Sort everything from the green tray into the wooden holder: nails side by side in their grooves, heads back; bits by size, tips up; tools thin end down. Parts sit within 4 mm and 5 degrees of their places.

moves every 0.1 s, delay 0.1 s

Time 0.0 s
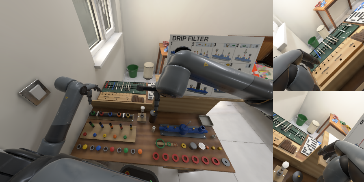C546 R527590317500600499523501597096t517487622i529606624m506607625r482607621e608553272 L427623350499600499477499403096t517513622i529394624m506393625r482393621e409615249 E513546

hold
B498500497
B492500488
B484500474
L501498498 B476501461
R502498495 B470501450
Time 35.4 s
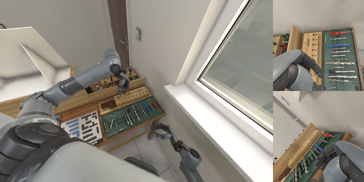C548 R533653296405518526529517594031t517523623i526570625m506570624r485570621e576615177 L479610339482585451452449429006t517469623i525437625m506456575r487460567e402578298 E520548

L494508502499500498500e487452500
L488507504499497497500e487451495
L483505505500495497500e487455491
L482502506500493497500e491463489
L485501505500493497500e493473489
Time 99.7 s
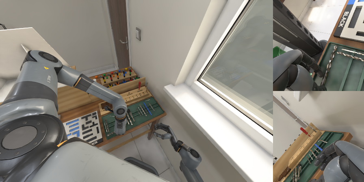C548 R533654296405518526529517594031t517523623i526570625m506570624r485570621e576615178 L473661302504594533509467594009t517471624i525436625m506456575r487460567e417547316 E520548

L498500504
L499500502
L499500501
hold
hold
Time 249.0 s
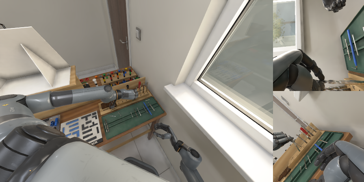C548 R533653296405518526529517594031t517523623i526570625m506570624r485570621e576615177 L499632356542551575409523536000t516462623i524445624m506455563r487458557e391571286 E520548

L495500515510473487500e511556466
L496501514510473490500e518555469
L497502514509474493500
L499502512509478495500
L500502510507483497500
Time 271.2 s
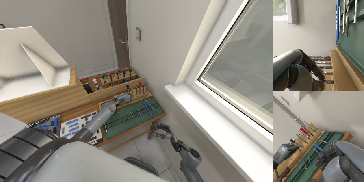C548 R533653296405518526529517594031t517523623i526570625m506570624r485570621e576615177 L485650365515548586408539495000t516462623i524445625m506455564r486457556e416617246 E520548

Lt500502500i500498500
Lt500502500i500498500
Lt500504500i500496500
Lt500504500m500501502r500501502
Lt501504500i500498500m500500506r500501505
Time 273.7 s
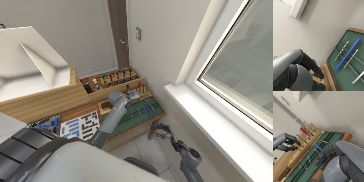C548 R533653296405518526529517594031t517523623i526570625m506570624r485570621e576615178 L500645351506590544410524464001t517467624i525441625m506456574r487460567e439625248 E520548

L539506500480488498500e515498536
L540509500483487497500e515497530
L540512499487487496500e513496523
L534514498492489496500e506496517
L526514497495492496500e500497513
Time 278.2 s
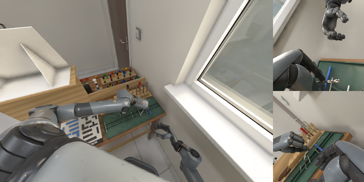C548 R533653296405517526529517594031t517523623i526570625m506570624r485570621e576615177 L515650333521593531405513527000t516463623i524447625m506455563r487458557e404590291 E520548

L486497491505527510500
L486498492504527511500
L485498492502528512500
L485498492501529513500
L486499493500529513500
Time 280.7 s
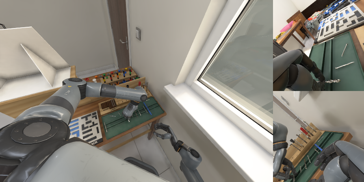C548 R533653296405518526529517594031t517523623i526570625m506570624r485570621e576615177 L483661322493600495559508580000t516463623i524447625m506455563r487458557e431577316 E520548

L500503500
Lt502494498i499506498
Lt501498499i500502499
Lt500501500i500499500
Lt500501500i500499500
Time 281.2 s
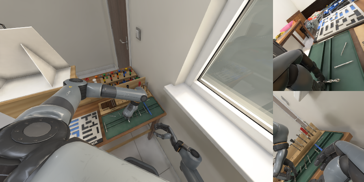C548 R533653296405518526529517594031t517523623i526570625m506570624r485570621e576615177 L483662322493600495559508580000t516464623i524447625m506455563r486457556e431578316 E520548

L500500500t500502500i500498500
Lt500502500i500498500
Lt500504500i500496500
Lt500502500i500495500m500501503r500501503
Lt501500500m500501507r500502506
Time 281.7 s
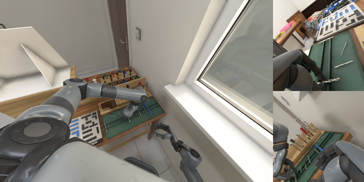C548 R533653296405518526529517594031t517523623i526570625m506570624r485570621e576615177 L483662322493600495559508580002t516467623i524443625m506455563r486457556e431578316 E520548

Li500498500m500502507r500502508
Lm500501507r500502506
Lm500500505r500501505
Lm500499504r500500503
hold
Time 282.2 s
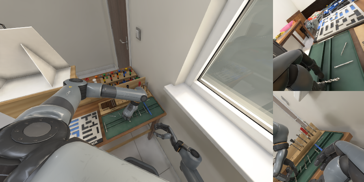C548 R533653296405518526529517594031t517523623i526570625m506570624r485570621e576615177 L483662322493600495559508580001t517467623i525440625m506457572r487460565e431578316 E520548

hold
L501497500500499500500
L501493500501497500500
L501490500502489501500
L501489501503481502500
L501490501503474503500
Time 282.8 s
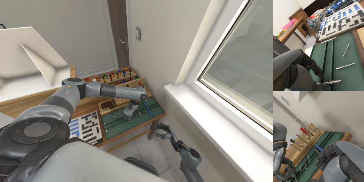C548 R533653296405517526529517594031t517523623i526570625m506570624r485570621e576615178 L484660323492600496553507585002t517467623i525440625m506456574r487460566e430577316 E520548

L500491502503470503500
L500492503503469504500
L500493503502469505500
L500494503500468505500e487494496
L500495504500468505500e487493496
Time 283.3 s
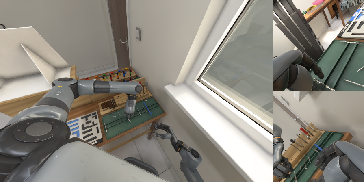C548 R533653296405518526529517594031t517523623i526570625m506570624r485570621e576615177 L484655324486599496500504600002t517467623i525440625m506456574r487460566e423575314 E520548

L499496504499469506500e487494495
L499497503497469506500e486495494
L499497504497469506500
L498498504496469506500
L498498504495469506500
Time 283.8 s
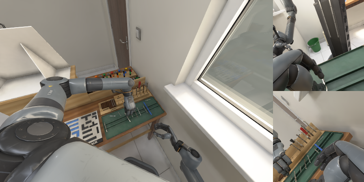C548 R533653296405518526529517594031t517523623i526570625m506570624r485570621e577615177 L483652325481597485448503586002t517467623i525440625m506456574r487460566e416572311 E520548

L497499504494469505500
L497499504494468505500
L497500504493469505500
L497500504493469505500e486491491
L497501504493469505500e485488490
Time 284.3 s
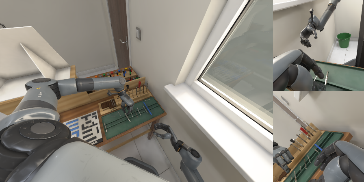C548 R533653296405518526529517594031t517523623i526570625m506570624r485570621e577615177 L482651327486591462407501536002t517467623i525440625m506456574r487460566e407569306 E520548

L496501504492469504500
L496502503492469503500
L496502502492469502500
L496503502492469502500
L496504502493470501500
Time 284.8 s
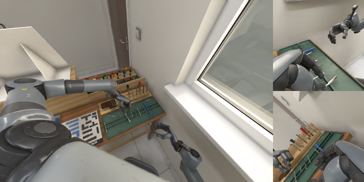C548 R533653296405518526529517594031t517523623i526570625m506570624r485570621e576615177 L481652328507584446403494478002t517467623i525440625m506456574r487460566e399564300 E520548

L496504501494472501500
L496504500495477500500e492488492
L497505500496482500500
L499505500498490500500
L500506499499497500500
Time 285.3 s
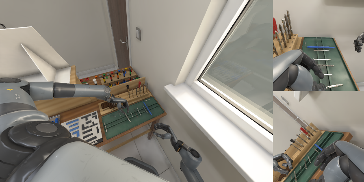C548 R533653296405518526529517594031t517523623i526570625m506570624r485570621e577615178 L480654329531579446422488438002t517467623i525440625m506456574r487460566e394559295 E520548

L500504499
L500501500500500500500
L500500500
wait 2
L501503498500498500500
L502507495500496500500
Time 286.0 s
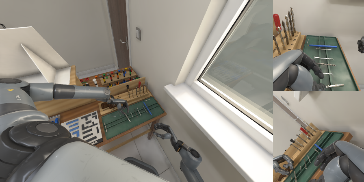C548 R533653296405518526529517594031t517523623i526570625m506570624r485570621e576615177 L480656329534578447426487434002t517467623i525440625m506456574r487460566e394559294 E520548

L503510491500494500500
L503511490500493500500
L502511494500495500500
L501510498
L500508500
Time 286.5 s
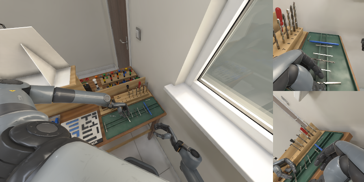C548 R533653296405518526529517594031t517523623i526570625m506570624r485570621e576615178 L481661326539578450433487427002t517467623i525440625m506456574r487460566e394560294 E520548

L500505500
hold
L500501500500499501500t500498501i500504500
L499501500499496503500t500496501i500506500
L499500500497492505500t500495500i500506500
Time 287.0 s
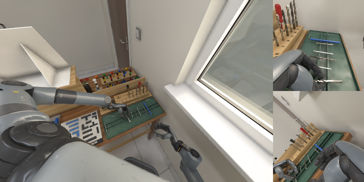C548 R533653296405518526529517594031t517523623i526570625m506570624r485570621e576615178 L481663325539578451433487427001t517466623i525441625m506456574r487460566e394562294 E520548

L499500500497492506500t500494499i499507499
L499500501497493505500t500497499i500503499
L499500500497494504500t501494498i500506497m500500499r500500499e500496501
L500499499498496502500t501492497i499507497m500500497r500500497e499499499
L500499500500498501500t501491497i499508497e499499499
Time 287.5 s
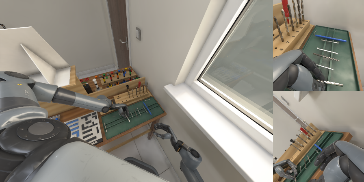C548 R533653296405517526529517594031t517523623i526570625m506570624r485570621e576615178 L481663325538579451445477420000t516463624i524446625m506456574r487460566e396556298 E520548

Lt501494498i499506498m500500497r500500497
Lt502497500i500504499m500500497r500500497
L500500500m500500497
Lt502497499r500499498
hold
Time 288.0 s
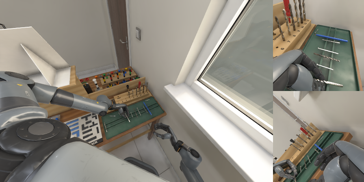C548 R533653296405517526529517594031t517523623i526570625m506570624r485570621e576615177 L481663325538579452446476419000t516462624i524446625m506456569r487460562e396556298 E520548

Lt501498499i500502499
Lt500500501i500499500m500500501r500501501
Lt500501500
Lt500502500i500498500
Lt500502500i500497500
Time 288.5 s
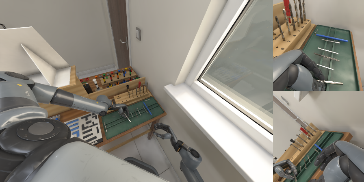C548 R533653296405518526529517594031t517523623i526570625m506570624r485570621e576615178 L481663325538579452446476419000t516463624i524445625m506456569r487460561e396556298 E520548

Lt500504500i500495500
Li501493500m500500502r500500502
Lt501502500m500500504r500500504
Lt501502500i501493501m500500504
Li500493502m500500503r500500503
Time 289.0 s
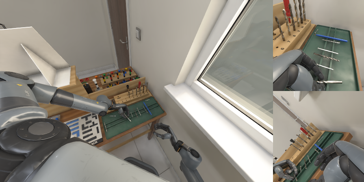C548 R533653296405518526529517594031t517523623i526570625m506570624r485570621e576615178 L481663325538579452446476419000t516466624i524443624m506456571r487460563e396556298 E520548

L501501500i501493502m500500502
L502500499t501500500
L502500498t501496500i500500501
Li500502501
Lt501496500i499504500
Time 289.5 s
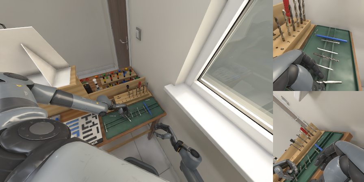C548 R533653296405518526529517594031t517523623i526570625m506570624r485570621e577615178 L481663325538579452446477419000t515465623i525440625m506456575r487460566e396556297 E520548

Lt501497501i500506500
Lt501497501i500506500
Lt501499499i500503498
Lt502495497i500506496m500500497r500500498
Lt502494497r500500497
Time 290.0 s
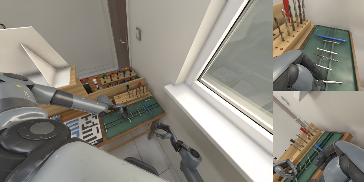C548 R533653296405518526529517594031t517523623i526570625m506570624r485570621e576615177 L482663325538579452446476419000t516461624i524445626m506456575r487460566e395556297 E520548

Lt502496499i500504499m500500497
Lt501497500i500503500m500500497r500500497
Lm500500497
Lr500499498
hold
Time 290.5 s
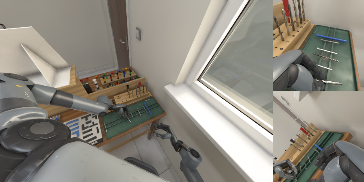C548 R533653296405518526529517594031t517523623i526570625m506570624r485570621e576615177 L482663325538579452446476419000t516461623i524444625m506456571r487460563e395556297 E520548

hold
Lt501498499i500503499
Lt500499500i500501500
Lt500501500i500499500
Lt500502500i500498500
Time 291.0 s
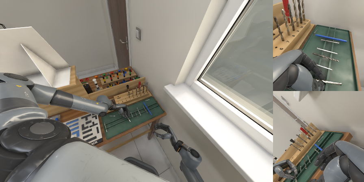C548 R533653296405518526529517594031t517523623i526570625m506570624r485570621e576615177 L482663325538579452446476419000t516461623i524444625m506456569r487459561e395556297 E520548

Lt500503500i500498500
Lt500504500i500497500
Lt501506501i501496500m500500502r500501502
Lt501507501i500497500m500500504r500501503
Lt502507501m500500504r500501504
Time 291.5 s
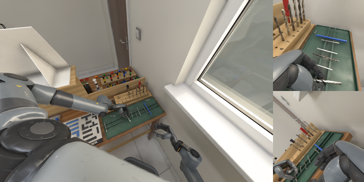C548 R533653296405518526529517594031t517523623i526570625m506570624r485570621e576615177 L482663325538579452446476419000t515464623i525440625m506456570r487459562e395556297 E520548

Lt502508501m500500503r500500503
Lt503508501i500498500m500500502r500500502
hold
Lt503507501m500500501r500500501
Li500496501
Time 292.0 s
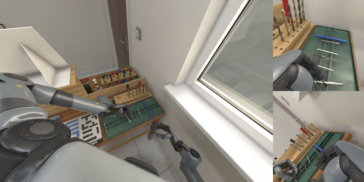C548 R533653296405518526529517594031t517523623i526570625m506570624r485570621e576615177 L482663325538579452446477419002t516467623i525442624m506456574r487460566e395556297 E520548

Lt503506501
L500499500t501501500i500499500
L500494500t500494499i500504499m500500498r500500498
L501488500502500498500t499491498i499506498m500500497r500500497
L500482502507502494500m500500497
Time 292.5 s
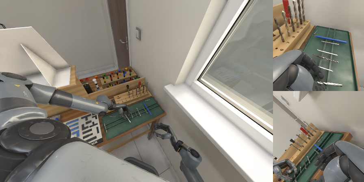C548 R533653296405518526529517594031t517523623i526570625m506570624r485570621e576615177 L482661324538579452446477419002t518468623i524442624m506456574r487460566e395555296 E520548

L496481504513504491500t499503501i500496501m500500499r500500499
L494483508517506488500t499505502i500496502m500500503r500500503
L491488510518507488500t500501500i500500501m500500502r500500502
L491495514515506492500t500501501i500498501m500500501r500500501
L492502513511505496500t500499500i500499500m500500501r500500501
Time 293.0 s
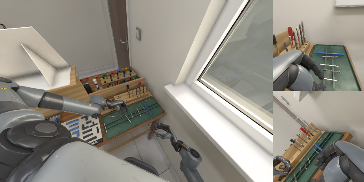C548 R533653296405518526529517594031t517523623i526570625m506570624r485570621e577615178 L479653329549582470437509423001t517467623i524443625m506456574r487460566e391553290 E520548

L496507507t500501501
L499508501i500499500
L500505499
hold
hold
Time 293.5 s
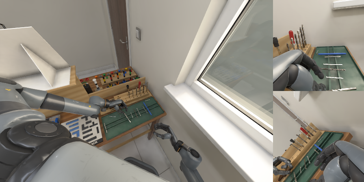C548 R533653296405518526529517594031t517523623i526570625m506570624r485570621e576615177 L478656332549583474435515426002t517467624i525440625m506457575r487460567e391555291 E520548

L500504499498499504500
L501507499495498508500
L501508499493497512500
L501508499492496514500
L500510499494497510500
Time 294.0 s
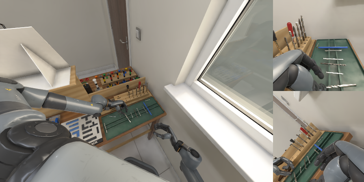C548 R533653296405518526529517594031t517523623i526570625m506570624r485570621e576615177 L477659331539587468436500423002t517467624i525440625m506457575r487460567e391556291 E520548

L500511500497498506500
L500509500
L499505500
L500502501500500500500
L501501500499499500500t500496500i500502500
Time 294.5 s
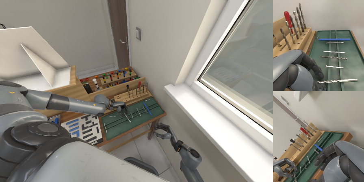C548 R533653296405518526529517594031t517523623i526570625m506570624r485570621e576615177 L477663331533588465439492421002t517467624i525440625m506457575r487460567e392560291 E520548

L501500500498495502500t500494500i500505500
L500499499497491504500
L499499499497490505500t500494500i500505500
L499499500498490504500t500498500
L500500500499493502500t501496498i500504498m500500499r500500499
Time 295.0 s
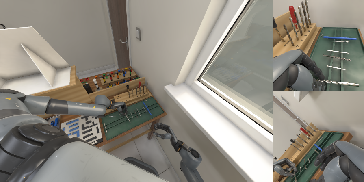C548 R533653296405518526529517594031t517523623i526570625m506570624r485570621e577615178 L477663331532588465448486416000t517462624i524444625m506457575r487460567e390564287 E520548

Lt501493497i499507497m500500497r500500497
hold
Lt501492498i499507498m500500497r500500497
Lm500500497r500500497
L500500500i500508497m500500497r500500497
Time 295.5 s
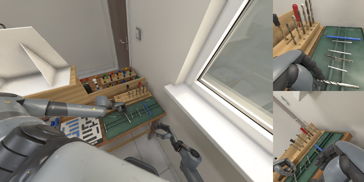C548 R533653296405518526529517594031t517523623i526570625m506570624r485570621e576615177 L477663331533588466454484413000t516461623i524445625m506456571r487460563e389566285 E520548

L500499500t502492498m500500497r500500497
L502495501501502501500m500500497r500500497
L504489502503504501500m500500497
L506481504509508501500m500500497r500499498
L507474507515512501500
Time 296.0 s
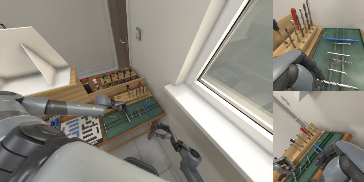C548 R533653296405518526529517594031t517523623i526570625m506570624r485570621e576615177 L478660331530590468450487414000t516461624i524446625m506456566r487460559e389565285 E520548

L507471510520515501500m500499498r500499498
L505471512524516500500
L504472513526515499500
L502475514528513500500m500499499r500498499
L502477514529512500500
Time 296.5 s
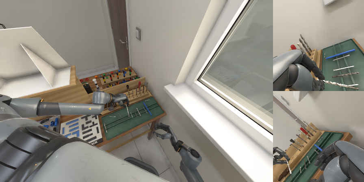C548 R533653296405517526529517594031t517523623i526570625m506570624r485570621e576615177 L481645339525597502428519433000t516461624i524446625m506455564r487459557e386562280 E520548

L500479514530511501500
L499481515531510502500
L498485517531509502500
L497489518531510503500
L495493518531510504500
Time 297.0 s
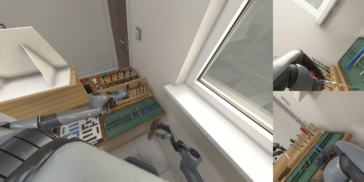C548 R533653296405518526529517594031t517523623i526570625m506570624r485570621e576615178 L481634349527583549416545469000t516461624i524446625m506455563r486457556e384579264 E520548

L494498518530509503500
L494503518527509503500
L494506516521508503500
L494506514516507502500
L495506510510505501500
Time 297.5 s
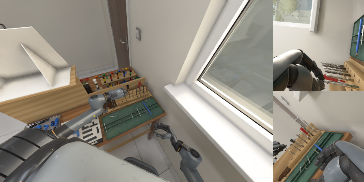C548 R533653296405518526529517594031t517523623i526570625m506570624r485570621e576615178 L478633359534553578411546507000t516460624i524446625m506455563r486457556e396602252 E520548

L496504506506502500500
Lt503492497
hold
hold
hold
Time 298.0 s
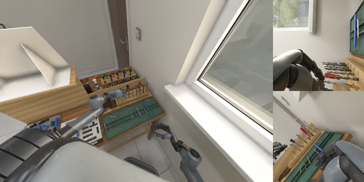C548 R533653296405518526529517594031t517523623i526570625m506570624r485570621e576615178 L477634362536546581412545514000t516460623i524446625m506455563r486457556e400606252 E520548

hold
L500501500
L501501500
L501501500
L501502499
L501503499
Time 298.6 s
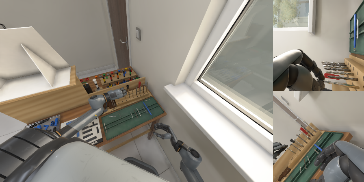C548 R533653296405518526529517594031t517523623i526570625m506570624r485570621e576615178 L477635362536547581412545514000t516460623i524446624m506455563r486457556e400606252 E520548

L501503500
L501502500
L501502500
L500503500
hold
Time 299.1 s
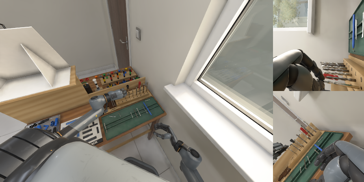C548 R533653296405518526529517594031t517523623i526570625m506570624r485570621e576615177 L478636361536547581412545514000t516460623i524446624m506455563r486457556e401607252 E520548

L500502500
L500502500
L500502500
L500502500
L500503500499501500500t504492498
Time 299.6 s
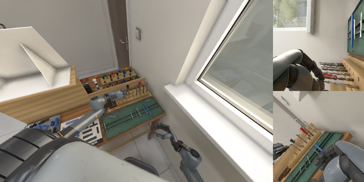C548 R533653296405518526529517594031t517523623i526570625m506570624r485570621e576615177 L478637361536547581412545514000t516460623i524446624m506455563r486457556e402607251 E520548

L499503501499501499500
L499503501499500498500
L499504501498500498500
L499505501
L499505501499500499500
